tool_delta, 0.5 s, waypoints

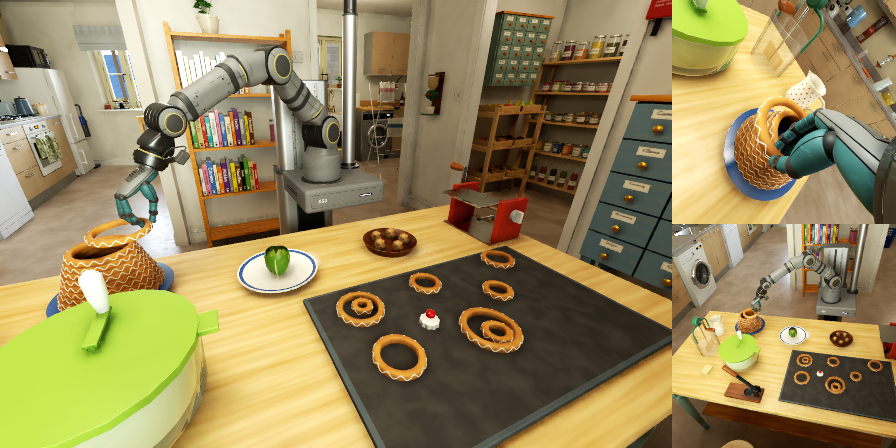R -409 257 590, 8 99 7, -74 11 -66, 8, tips 12 30 104, 17 50 105, 4 51 105. Base. Camera 433, 0 41 91, 100 1 0

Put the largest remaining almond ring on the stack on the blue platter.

R463541504499502517492t501514495i500489496m500495498 B500500500
